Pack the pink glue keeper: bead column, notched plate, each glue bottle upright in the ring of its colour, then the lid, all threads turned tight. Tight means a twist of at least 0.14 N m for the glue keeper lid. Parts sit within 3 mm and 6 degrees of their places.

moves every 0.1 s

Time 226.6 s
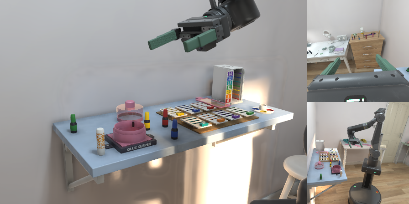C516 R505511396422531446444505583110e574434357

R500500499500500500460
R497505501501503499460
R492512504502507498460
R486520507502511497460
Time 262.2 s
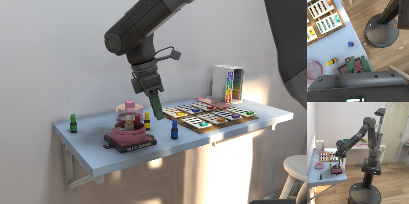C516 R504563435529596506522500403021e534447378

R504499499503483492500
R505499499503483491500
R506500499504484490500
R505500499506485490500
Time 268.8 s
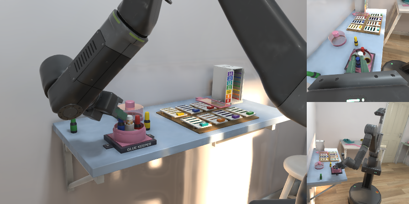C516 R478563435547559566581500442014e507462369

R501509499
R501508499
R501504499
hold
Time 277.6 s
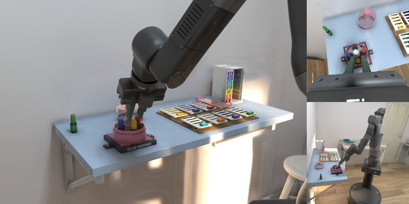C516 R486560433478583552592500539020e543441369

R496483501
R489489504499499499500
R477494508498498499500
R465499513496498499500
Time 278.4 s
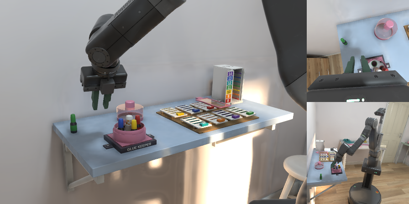C516 R459558443480588542590500543020e529448372

R457502517496497498500
R461502516497498499500
R469501513497498499500
R478500509
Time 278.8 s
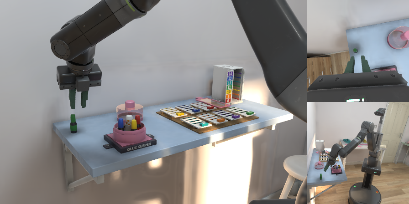C516 R443559449481591537589500546020e517458378

R488499505499499500500
R496499501
hold
R501499499
hold
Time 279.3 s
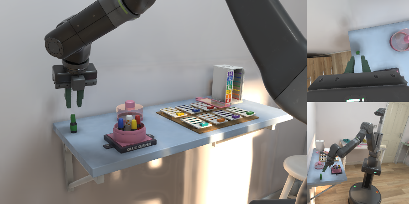C516 R441559450481591536589500546020e515460380

R500504501500500500516
R498512505
R496519509500501500500
R496522510
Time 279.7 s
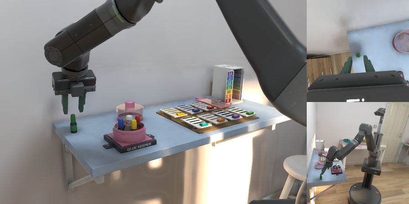C516 R439565453482591536589500546036e512463382

R497519508
R498515505
R499510503
hold
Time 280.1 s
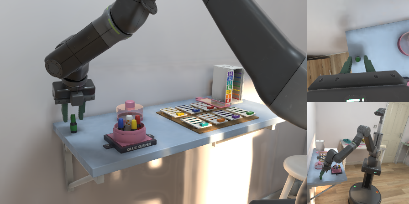C516 R438571455482591536589500546036e508467385

hold
hold
hold
R500499499501500500464
hold
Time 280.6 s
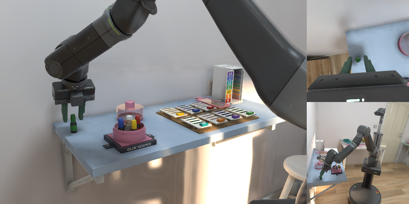C516 R438572456481591537589499546036e508468385

R501499499
hold
hold
hold
R502498499
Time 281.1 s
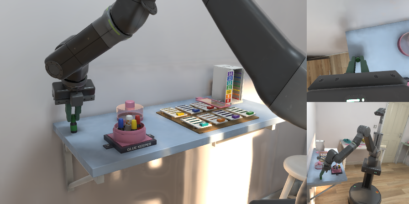C516 R438572456481591537589499546014e508468385

R506492498
R512486496
R525482491499499500500
R537481488499498500500
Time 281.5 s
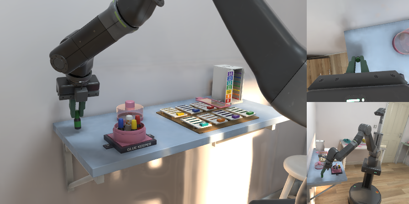C516 R443567454481591537589500546014e513462383

R545480486500498500500
R548481485500498500500
R548480484500498500500
R547481485500498499500
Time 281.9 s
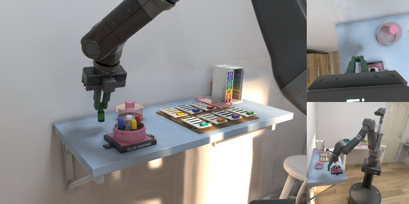C516 R463559448479591536587500549014e529450377

R541484486500498499500
R534489488
R523498492
R512506496500499500500
